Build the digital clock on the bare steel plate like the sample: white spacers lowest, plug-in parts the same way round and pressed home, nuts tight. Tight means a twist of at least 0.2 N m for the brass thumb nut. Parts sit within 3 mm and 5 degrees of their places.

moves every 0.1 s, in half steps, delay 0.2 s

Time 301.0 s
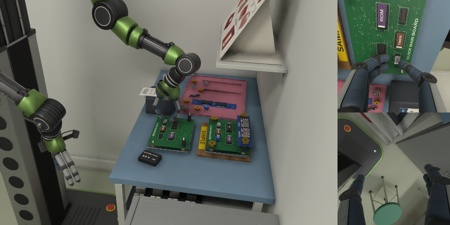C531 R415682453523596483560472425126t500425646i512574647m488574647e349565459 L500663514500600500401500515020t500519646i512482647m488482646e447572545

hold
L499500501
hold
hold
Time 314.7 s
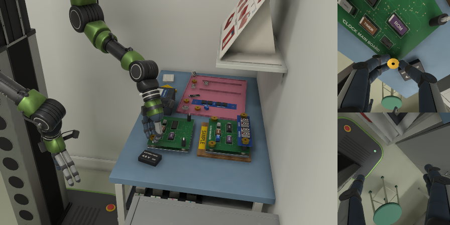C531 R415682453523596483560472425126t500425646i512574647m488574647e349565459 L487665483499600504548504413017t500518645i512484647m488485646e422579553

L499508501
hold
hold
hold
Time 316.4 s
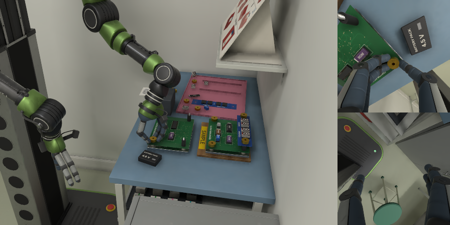C531 R415682453523596483560472425126t500425646i512574647m488574647e349565459 L486666483505600500404505474016t500518645i512484647m488486646e441573538

L500500503501644501500
L500500503503644500500i500509497m500506499
L500500503503644500500
L499500501503644500500
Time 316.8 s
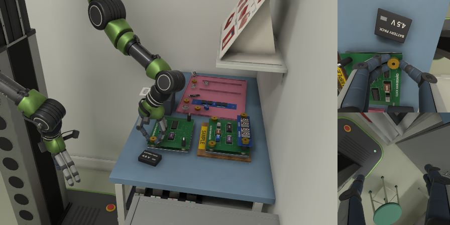C531 R415682453523596483560472425126t500425646i512574647m488574647e349565459 L487666483503600496416505554016t500518645i512484647m488486646e446568529

L500500500503644500500
L501500501503646500500
L501500501501646499500
L500500503501644499500
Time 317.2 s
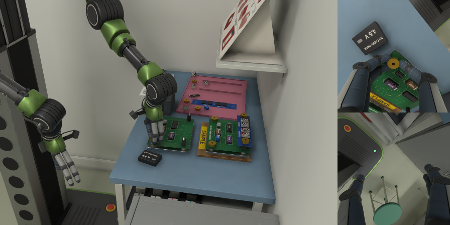C531 R415682453523596483560472425126t500425646i512574647m488574647e349565459 L487666483500600495473505596016t500518645i512484647m488486647e442569527

L499500501500644497500
L500500500501644499500
L500500500500646497500
L500500500500644497500
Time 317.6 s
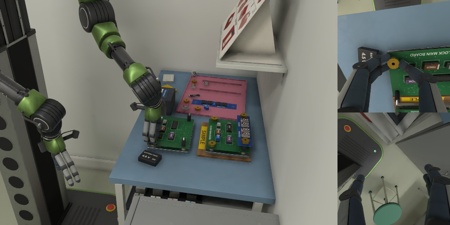C531 R415682452523596483560472425126t500425646i512574647m488574647e349565459 L487666483496600497562505578016t500518645i512484647m488486647e433574535

L500500500499644499500
L500500500499640499500
L499500501499634499500
L499500501497624497500
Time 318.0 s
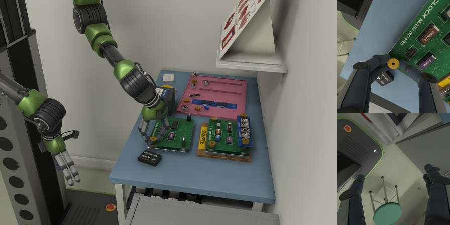C531 R415682453523596483560472425126t500425646i512574647m488574647e349565459 L487666483494600500598505517016t500518645i512484647m488486647e426577546

L499500501497614497500
L500500500497588497500
L500500500497554497500
hold
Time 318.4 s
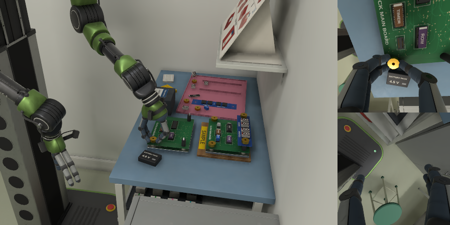C531 R415682453523596483560472425126t500425646i512574647m488574647e349565459 L487666483496600503583505444016t500518645i512484647m488486647e422579552

hold
hold
hold
L501500501500502500500t500493498i500507497m500504498
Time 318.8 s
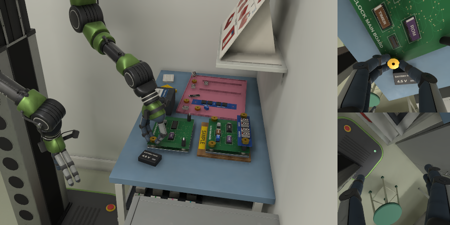C531 R415682453523596483560472425126t500425646i512574647m488574647e349565459 L487666483497600503576504436016t500518645i512484647m488486647e422579553

L501500501500500500500t500498499i500503499m500502499
L501500501497482497500t500501500i500499500m500499500
L500498503494458494500t500502500i500498500m500498500
L500498503496430493500t500503500i500497500m500498500
L500498503499410496500i500498500
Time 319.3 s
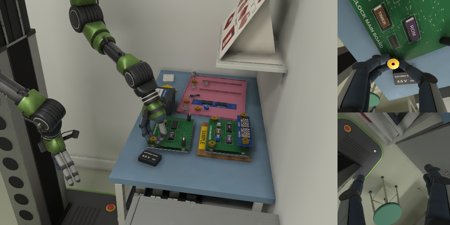C531 R415682453523596483560472425126t500425646i512574647m488574647e349565459 L487666483498600502582502442020t500520645i512483647m488484647e421579553

L501500501500394497500m500499500
L501498499499378499500t500499500
L501498499499362499500t500498500
L500498500500354500500i500499500
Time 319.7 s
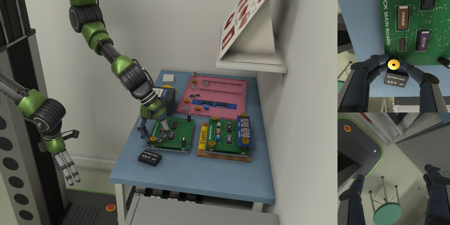C531 R415681453523596483560472425126t500425646i512574647m488574647e349565459 L487666483499600501599501487023t500522645i512481647m488482647e423578549

L501498501501350499500m500497500
L499498501503350500500t500501500
L499498501501350501500
L497498503501350501500
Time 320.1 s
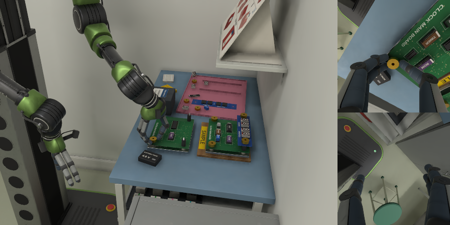C531 R415682453523596483560472425126t500425646i512574647m488574647e349565459 L487666483500600499568500573023t500520645i512480647m488480647e431574536

L497498503501348501500
L496498501501348501500
L496498501500350503500
L496498501500350503500
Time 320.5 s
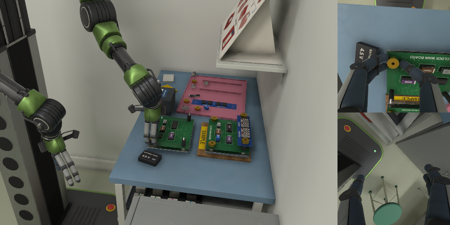C531 R415682452523596483560472425126t500425646i512574647m488574647e349565459 L487666483501600500487501599025t500521645i512480647m488479647e442568525

L496498501499350501500
L497498500499350501500
L499500501499350501500
L499500501499350501500
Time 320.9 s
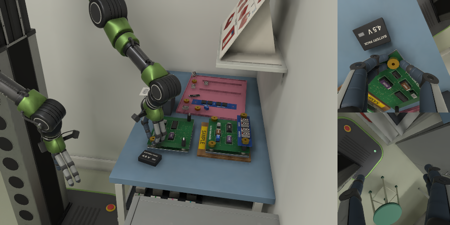C531 R415682452523596483560472425126t500425646i512574647m488574647e349565459 L486666483501600500422501562025t500521645i512480647m488479647e449566526

L499498501499350501500
L497498500499350501500
L497498500499350501500
L497498500500350500500
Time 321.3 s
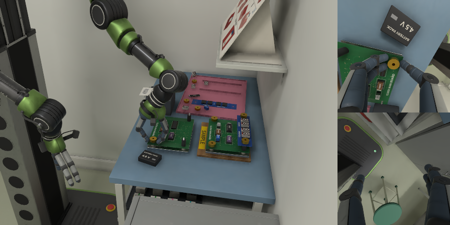C531 R415682453523596483560472425126t500425646i512574647m488574647e349565459 L487666483501600500402501480025t500521645i512480647m488479647e443572537

L497498500500354500500
L500498500499368499500
L500500500499392499500
L500500500497432497500
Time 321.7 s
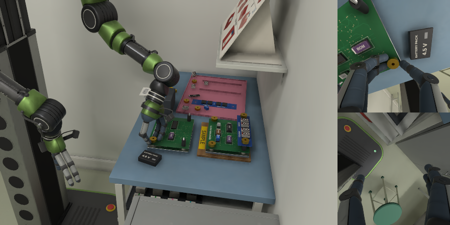C531 R415682453523596483560472425126t500425646i512574647m488574647e349565459 L487666482500600501452501412025t500521645i512480647m488479647e431577547

hold
hold
hold
L499498501500500500500
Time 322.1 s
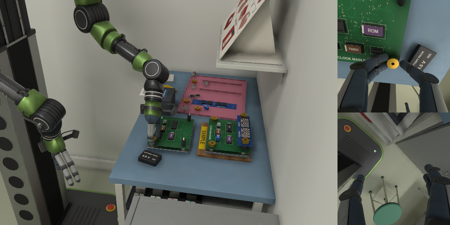C531 R415682453523596483560472425126t500425646i512574647m488574647e349565459 L487666482500600500489500401025t500521645i512480647m488479647e427578551

hold
hold
L499500501500502500500i500502500m500503500
L500500500500506500500t500496501i500505500m500506500
L500500500500520500500i500505500
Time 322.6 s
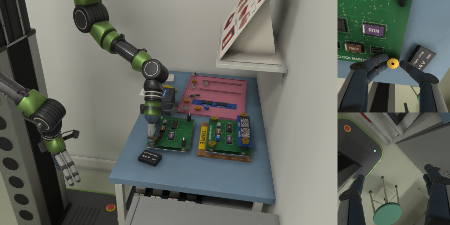C531 R415682453523596483560472425126t500425646i512574647m488574647e349565459 L487666482500600500489500401024t500521645i512480647m488479647e427578551

L499500501500542500500t500496501i500506500m500506500
L499500501500580500500t500494500i500500499m500501500
L499500501500616500500t500496499i500503499m500503499
L497500500500638500500t500492497i500506498m500505498
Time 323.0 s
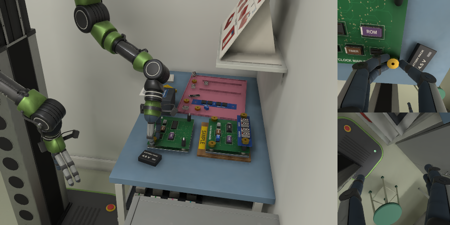C531 R415682453523596483560472425126t500425646i512574647m488574647e349565459 L486666483500600500468500405017t500518647i512484647m488484647e430577549

L499500501501648501500t500489495i500510497m500509497
L499498501501650501500t500489495
L500498503501650501500m500509497
L500498503501650501500
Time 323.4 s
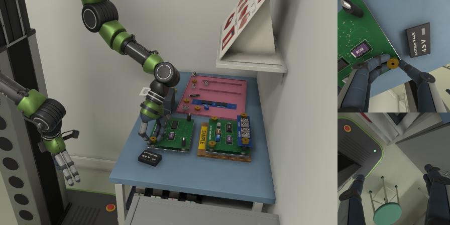C531 R415682453523596483560472425126t500425646i512574647m488574647e349565459 L486666483501600500414501449015t500517646i512484647m488485647e441573539

L500498503501650501500
L499496501501652501500
L500498503501652501500
L500498503503652500500
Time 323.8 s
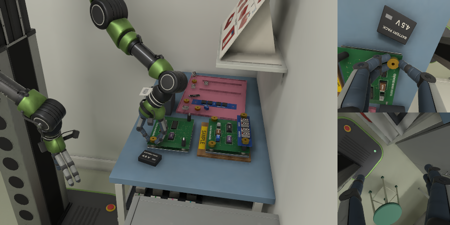C531 R415682453523596483560472425126t500425646i512574647m488574647e349565459 L486666483501600499410501544015t500517645i512485647m488485647e448567528

L500498503503650500500
L499498501501650499500
L499498501501650499500
L500498500500652497500
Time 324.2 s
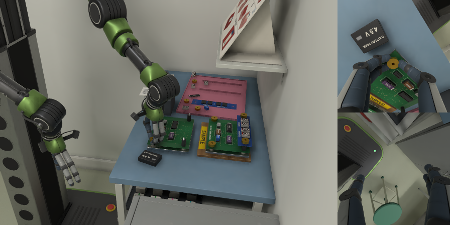C531 R415682452523596483560472425126t500425646i512574647m488574647e349565459 L487666483499600499476501597015t500517645i512485647m488485647e444567524

L500498500500652497500
L500498500500652497500
L500498500500652497500
L500498500500652497500
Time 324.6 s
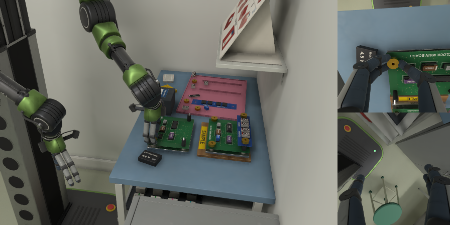C531 R415682453523596483560472425126t500425646i512574647m488574647e349565459 L487667483499600499559501581015t500517645i512485647m488485647e433573533

L500498500499650499500
L500496500499642499500
L499496501497634497500
L497498500497622497500
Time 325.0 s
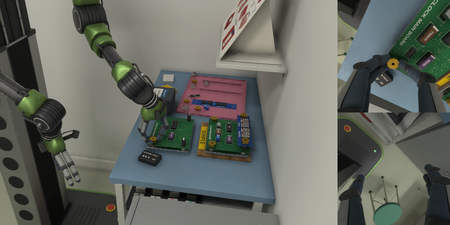C531 R415682453523596483560472425126t500425646i512574647m488574647e349565459 L487667483498600501600502507015t500517645i512485647m488485647e425578546

L497498500496612499500
L500496500496588499500
L500496500496554499500
hold
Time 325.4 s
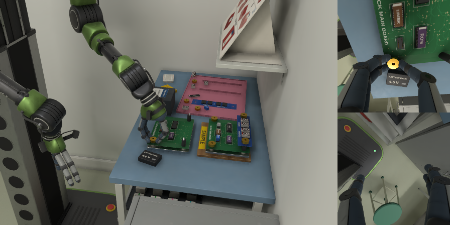C531 R415682453523596483560472425126t500425646i512574647m488574647e349565459 L487667483499600502586502449015t500518645i512485647m488486647e421579553

hold
hold
hold
L500496500499502499500t500494498i500504499m500504499
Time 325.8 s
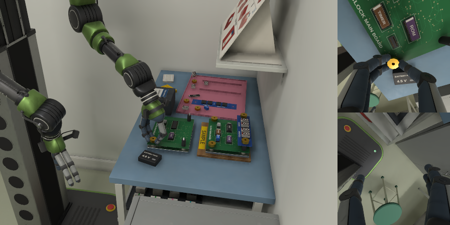C531 R415682453523596483560472425126t500425646i512574647m488574647e349565459 L487666483499600500576501435015t500518645i512485647m488486647e421579554

L500496500499498499500t500499500i500501500m500501500
L499498501499482499500t500501500i500499500m500499500
L499498501499458499500t500503500i500498500m500498500
L499500501500432500500t500504499i500497499m500497499
L501498501500410500500t500503500
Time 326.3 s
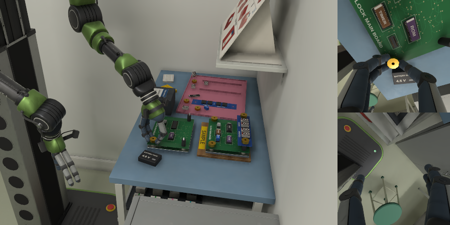C531 R415682453523596483560472425126t500425646i512574647m488574647e349565459 L487666483500600500582500442019t500520646i512483647m488484647e420579554

L501498501500394500500i500498500
L501498501500376497500t500499500i500498500m500497500
L501500501500362497500t500499500
L501500501500354497500
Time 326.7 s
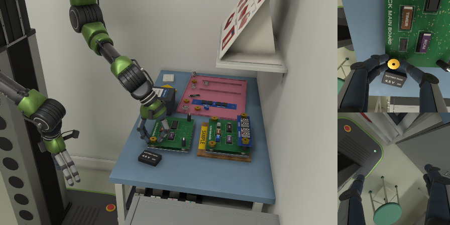C531 R415682453523596483560472425126t500425646i512574647m488574647e349565459 L487666483499600500600501496024t500522646i512481647m488481647e423578549

L499498501501350499500
L499498501501350501500
L497498500501350501500
L496498501501350501500
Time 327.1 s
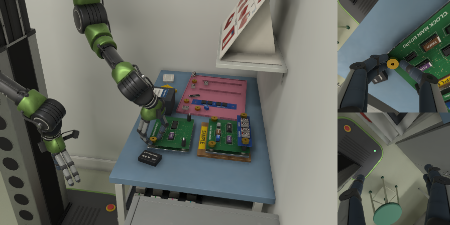C531 R415682453523596483560472425126t500425646i512574647m488574647e349565459 L487666483501600500568500573025t500521645i512480647m488479647e431574536

L496498501501350501500
L496498501500350503500
L497498503500348503500
L497498503500348503500
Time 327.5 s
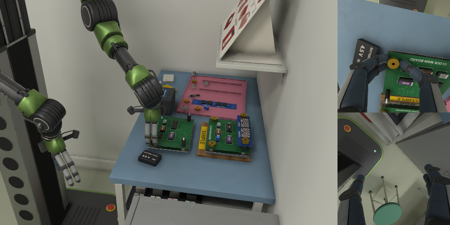C531 R415682452523596483560472425126t500425646i512574647m488574647e349565459 L487666483501600500488500599025t500521645i512480647m488479647e442568525

L497498503500350503500
L497498500499350501500
L499498499500350500500
L497498500500350500500
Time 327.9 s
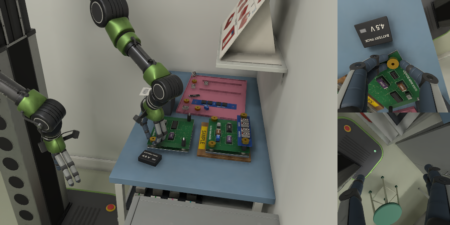C531 R415682452523596483560472425126t500425646i512574647m488574647e349565459 L486666483500600500410500544025t500521645i512480647m488479647e449565526

L499498501499350501500
L497500503499350501500
L499498501499350501500
L497498500499350501500
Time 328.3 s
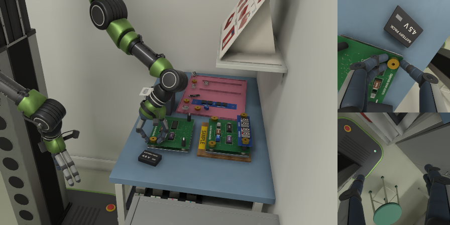C531 R415682453523596483560472425126t500425646i512574647m488574647e349565459 L487666483500600501405500469025t500521645i512480647m488479647e444571537

L499498499499354499500
L499500501499368499500
L500498500499392499500
L500498500497432497500
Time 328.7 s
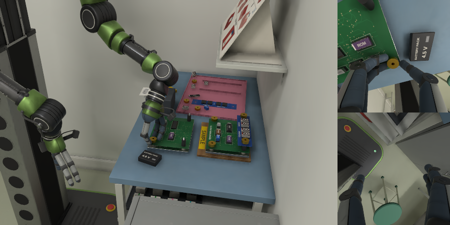C531 R415682453523596483560472425126t500425646i512574647m488574647e349565459 L486666482499600500468500405025t500521645i512480647m488479647e432577547

hold
hold
hold
L499500501500500500500
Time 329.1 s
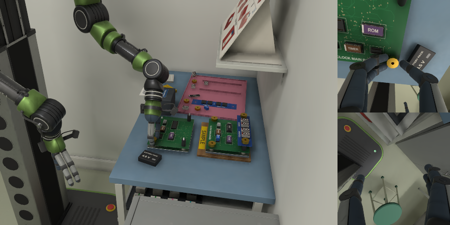C531 R415682453523596483560472425126t500425646i512574647m488574647e349565459 L487666482500600499489499401025t500521645i512480647m488479647e427578551

L499500501
Lt500498500i500501500m500502500
Lt500495500i500505500m500505500
L499500501500502500500t500495500m500505500
L499500501501516499500t500495500i500505500m500505500
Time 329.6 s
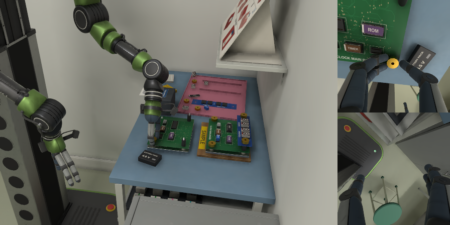C531 R415682453523596483560472425126t500425646i512574647m488574647e349565459 L487666482500600499489499401020t500519646i512482647m488482647e427578551

L499500501503534500500t500498499i500501499m500502499
L499500501503570500500t500494497i500504498m500504498
L499500501503606500500t500490496i500507497m500507497
L499500501500632500500t500488495i500508497m500508497
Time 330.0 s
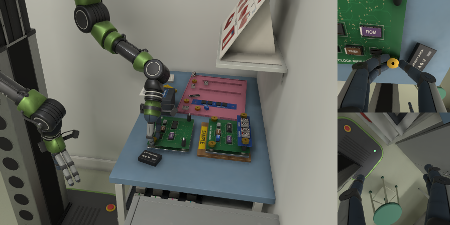C531 R415682453523596483560472425126t500425646i512574647m488574647e349565459 L486666482500600500472500404018t500518646i512483646m488483647e429577549

L499498501500644500500t500489496
L500498503499648501500
L500498503501650501500i500507498
L500498503501650501500
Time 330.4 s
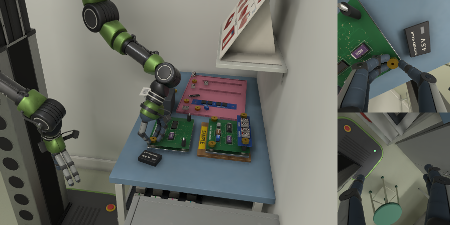C531 R415682453523596483560472425126t500425646i512574647m488574647e349565459 L486667483501600500412501453017t500517645i512484646m488483646e440573540

L500496503501650501500
L500496503501650501500
L500498503501652501500
L501498501501652499500
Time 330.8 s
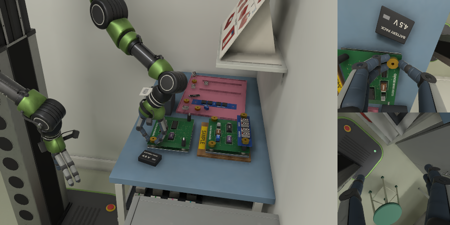C531 R415682453523596483560472425126t500425646i512574647m488574647e349565459 L486666483500600499412501547017t500517645i512484646m488483646e448567528

L501498501501652499500
L501498501501650499500
L501498501501650499500
L500498500500650497500
